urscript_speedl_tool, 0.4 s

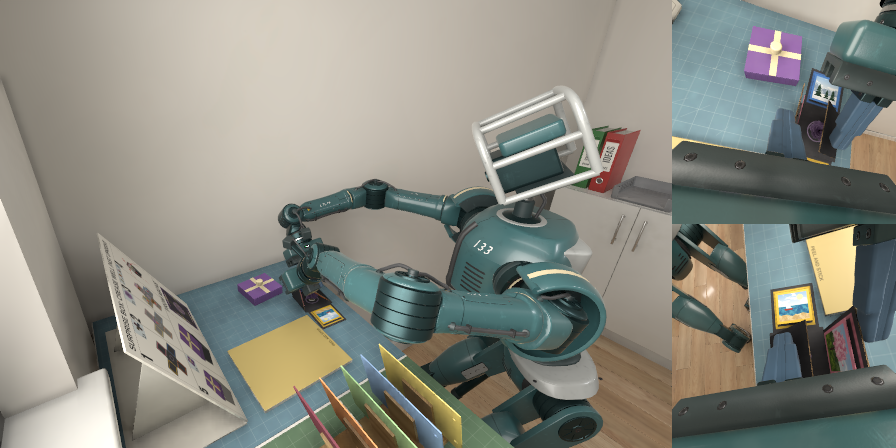R -36 568 816, 41 75 -52, -79 0 -62, 0. L -102 546 766, -41 74 52, 78 -1 63, 0. Base. Camera 624, 1 42 91, 100 -3 0

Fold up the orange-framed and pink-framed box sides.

speedl(in_tool([0.005, -0.087, -0.012, 0.00, 0.00, 0.00]), a=5) # right
rq_move(255) # right
speedl(in_tool([0.000, -0.005, 0.000, 0.00, 0.00, 0.00]), a=5) # left
rq_move(255) # left
set_base([0.000, 0.000, 0.000])
